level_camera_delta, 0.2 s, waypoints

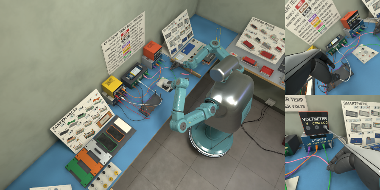R 267 1433 1199, -65 74 -17, -25 1 97, 0, tips 16 41 125, 17 51 125, 6 45 64. L 184 1250 833, 2 100 3, 81 0 -59, 11, tips 15 -28 125, 15 -66 125, 6 -43 74. Base. Camera 1474, -1 85 53, 100 1 0

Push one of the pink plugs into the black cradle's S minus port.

R500500500500500500510t499487500i498517501m500500507 L500500500500500500499t499500499i500501500m500500500 B500500500
